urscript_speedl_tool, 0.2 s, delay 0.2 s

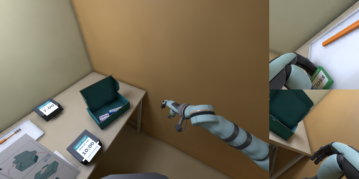R 168 460 314, -10 97 22, -41 -24 88, 43, tips 12 11 104, 18 67 106, 3 67 106. L -739 623 85, 1 99 -14, 100 0 8, 41, tips 13 -8 105, 17 -62 106, 4 -62 106. Base. Head -2 40. Camera 1441, 0 69 72, 100 0 0

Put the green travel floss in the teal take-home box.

speedl(in_tool([0.000, 0.000, 0.000, 0.00, 0.00, 0.00]), a=5) # right
rq_move(118) # right
set_thumb([0.000, 0.000, 0.000]) # right
set_index([0.000, 0.000, 0.000]) # right
set_middle([0.000, 0.000, 0.000]) # right
speedl(in_tool([-0.014, 0.000, -0.085, 0.00, 0.00, 0.00]), a=5) # left
rq_move(176) # left
set_thumb([0.004, -0.018, -0.001]) # left
set_index([0.000, 0.012, -0.001]) # left
set_middle([0.000, 0.008, -0.002]) # left
set_base([0.000, 0.000, 0.00])
set_head([0.00, 0.00])
